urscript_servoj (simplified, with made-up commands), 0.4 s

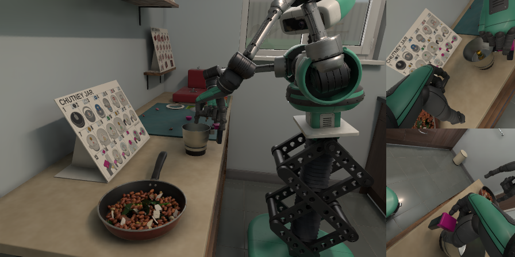R joints 89 15 -84 90 103 -63 -45, 415 135 916, 6 2 -100, -39 92 0, 24, tips 14 20 124, 15 74 125, 7 45 69, -10 41 60, -22 40 55. L joints 168 -3 145 125 -102 -45 -117, 432 337 983, 1 1 -100, -90 43 -1, 60, tips 15 4 124, 15 -98 125, 7 -43 74, -10 -40 66, -21 -40 60. Torso joints 225. Base. Camera 350 1173 1244, 15 -94 -32, -99 -17 3
right: servoj([1.5482, 0.2584, -1.4600, 1.5629, 1.7923, -1.1073, -0.7848])
right: rq_move(190)
right: set_thumb([0.014, 0.020, 0.124])
right: set_index([0.015, 0.074, 0.125])
right: set_middle([0.007, 0.045, 0.069])
right: set_ring([-0.010, 0.041, 0.060])
right: set_little([-0.022, 0.040, 0.055])
left: servoj([2.9289, -0.0593, 2.5345, 2.1893, -1.7824, -0.7774, -2.0480])
left: rq_move(96)
left: set_thumb([0.015, 0.004, 0.124])
left: set_index([0.015, -0.098, 0.125])
left: set_middle([0.007, -0.043, 0.074])
left: set_ring([-0.010, -0.040, 0.066])
left: set_little([-0.021, -0.040, 0.060])
set_torso([0.225])
set_base([0.000, 0.000, 0.0000])

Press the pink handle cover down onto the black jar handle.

right: servoj([1.5772, 0.2566, -1.4302, 1.5684, 1.8107, -1.1410, -0.7639])
right: rq_move(191)
right: set_thumb([0.015, 0.019, 0.124])
right: set_index([0.015, 0.073, 0.125])
right: set_middle([0.006, 0.044, 0.074])
right: set_ring([-0.010, 0.040, 0.065])
right: set_little([-0.022, 0.039, 0.059])
left: set_thumb([0.015, 0.005, 0.124])
left: set_middle([0.007, -0.043, 0.073])
left: set_ring([-0.010, -0.041, 0.066])
left: set_little([-0.022, -0.040, 0.059])
set_base([0.000, 0.000, -0.0002])
